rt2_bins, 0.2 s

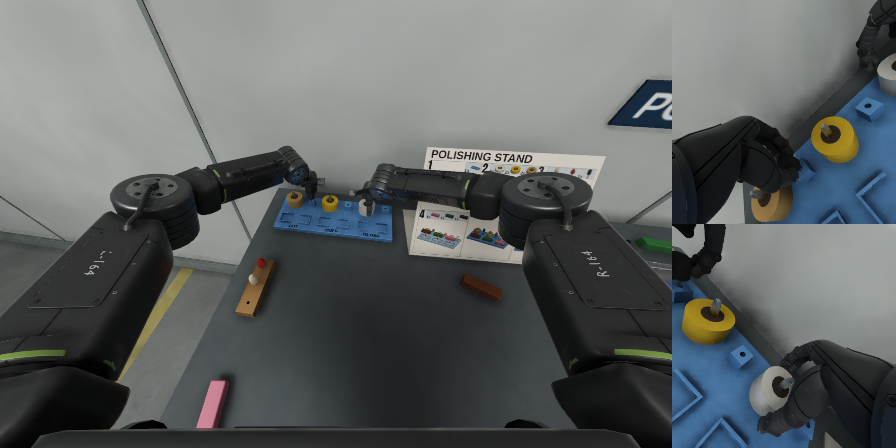R 679 -105 47, 4 2 -100, 100 1 4, 66, tips 12 0 104, 20 79 105, 5 78 105, -9 33 56, -18 33 50. L 707 82 67, 0 0 -100, -98 21 0, 13, tips 12 -27 104, 20 -53 105, 5 -52 104, -9 -36 47, -18 -35 43. Base. Head 0 48. Camera 134 0 559, 67 0 -75, 0 -100 0

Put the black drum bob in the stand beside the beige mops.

0 128 128 128 128 128 128 45 128 128 128 128 128 128 128 128 128 128 128 128 128 128 128 128 128 128 128 128 128 208 128 132 129 128 126 128 128 126 129 128 128 128 128 128 128 128 128 128 128 128
